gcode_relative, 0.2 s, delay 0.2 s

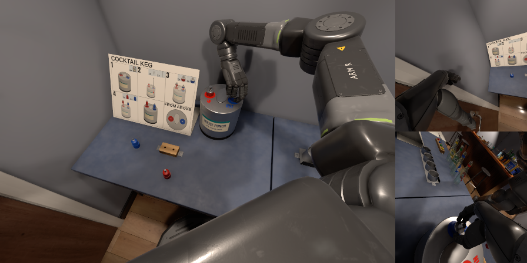R 450 -356 217, 0 0 -100, -100 -6 0, 26, tips 15 25 125, 24 67 125, 6 66 125, -10 40 66, -21 39 59. L 344 354 612, 0 0 -100, -100 0 0, 96, tips 15 12 123, 21 -106 124, 4 -106 125, -13 -107 122, -28 -104 102. Base. Head -23 54. Camera 58 -28 660, 53 -23 -81, -40 -92 0

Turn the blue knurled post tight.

T1 G91 G1 X0.6 Y0.3 Z-0.8 A0.0 B0.0 C-9.5 S9.0
T1 M100 (index) -0.2 -1.7 -0.8
T1 M100 (middle) -0.4 -2.3 -0.9
T1 M100 (ring) 0.1 0.1 -2.5
T1 M100 (little) 0.6 0.0 -1.2
